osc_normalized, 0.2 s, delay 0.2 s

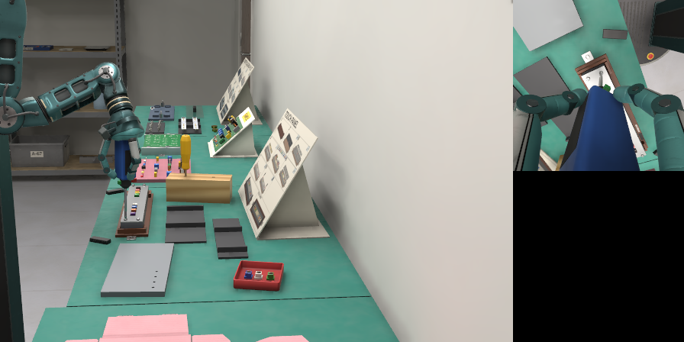R 288 98 166, 0 1 -100, -85 53 0, 39, tips 0 -24 151, 25 14 152, -27 16 152. Base. Camera 1130 -1434 638, -30 92 -26, 95 31 1

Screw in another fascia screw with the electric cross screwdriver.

[0.000, 0.000, -0.005, 0.000, 0.000, 0.000, 0.67, 0.000, 0.000, 0.000, 0.000, 0.000, 0.000, 0.000, 0.000, 0.000, 0.000, 0.000, 0.000]
